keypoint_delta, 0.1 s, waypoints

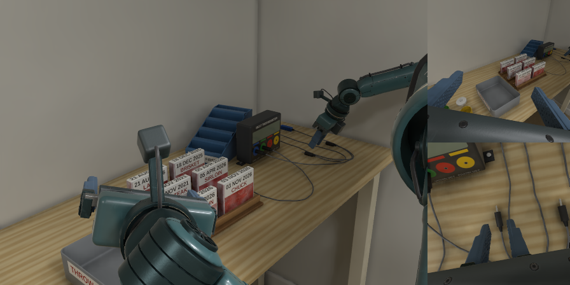R 313 567 1317, -35 89 30, 66 0 75, 27. L -91 262 466, -26 22 94, 94 28 19, 110. Base. Camera 620, -1 39 92, 100 3 0

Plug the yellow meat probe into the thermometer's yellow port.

R497513502501502500501502500 L500500500 B500500500
